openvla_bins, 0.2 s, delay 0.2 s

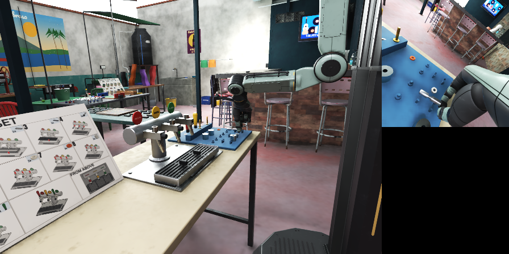R 250 7 1136, 4 97 26, 48 -24 85, 1, tips 19 43 148, 22 73 150, 8 53 78, -13 50 70. Base. Camera 1149, -4 -97 -25

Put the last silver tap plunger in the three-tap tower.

128 127 128 128 128 128 0 128 128 128 128 128 128 128 128 127 128 129 127 128 128 128
